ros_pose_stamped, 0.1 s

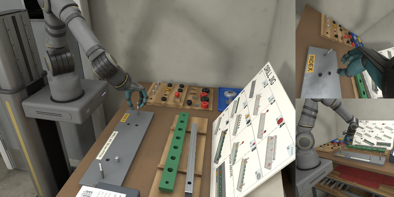R 414 -88 101, 0 2 -100, 66 75 2, 23, tips 12 22 105, 20 57 105, 6 57 105. Base. Camera 666 -793 534, -25 84 -48, 96 26 -4
pose: {position: {x: 0.4136, y: -0.0882, z: 0.1006}, orientation: {x: -0.354, y: -0.935, z: -0.009, w: 0.002}}
gripper: {position: 0.0228}
thumb: {thumb_x: 0.0122, thumb_y: 0.0215, thumb_z: 0.1048}
index: {index_x: 0.0201, index_y: 0.0569, index_z: 0.1050}
middle: {middle_x: 0.0057, middle_y: 0.0569, middle_z: 0.1054}
base: {forward: 0.0000, left: 0.0000, turn_left: 0.000}

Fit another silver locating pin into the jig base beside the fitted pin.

pose: {position: {x: 0.4132, y: -0.0145, z: 0.1053}, orientation: {x: -0.266, y: -0.964, z: -0.009, w: 0.002}}
gripper: {position: 0.0230}
thumb: {thumb_x: 0.0123, thumb_y: 0.0210, thumb_z: 0.1047}
index: {index_x: 0.0202, index_y: 0.0573, index_z: 0.1055}
middle: {middle_x: 0.0057, middle_y: 0.0570, middle_z: 0.1054}
base: {forward: -0.0001, left: 0.0001, turn_left: 0.000}
